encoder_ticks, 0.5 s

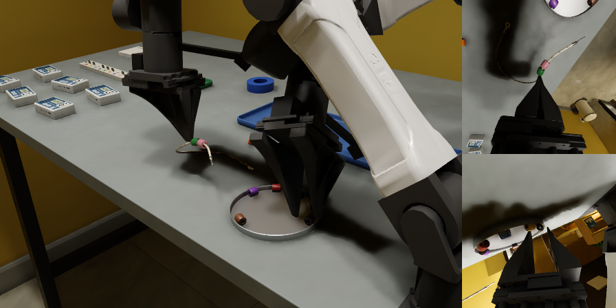R joints 63 58 50 38 57 -16, 249 261 22, -28 67 -69, -95 -10 28, 30. L joints 7 44 55 85 98 17, 455 265 72, -6 15 -99, -16 97 16, 0. Camera -32 698 358, 61 -65 -45, -75 -66 -5
2768,2705,2615,2480,2694,1870,30,2125,2553,2676,3012,3164,2237,0

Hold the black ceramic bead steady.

2768,2706,2620,2459,2693,1871,24,2124,2553,2676,3012,3164,2237,0
